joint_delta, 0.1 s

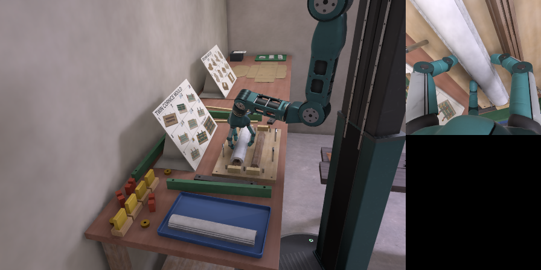R joints 41 -4 102 -27 -68 -135, 294 -251 48, 0 0 -100, -13 99 0, 69, tips 0 -42 153, 39 23 153, -36 21 153. Torso joints 829. Base. Camera 543 848 701, -7 -88 -47, -99 12 -8

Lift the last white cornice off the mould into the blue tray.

R495501552509452474485t500504499i484490496m507497499 B500500500
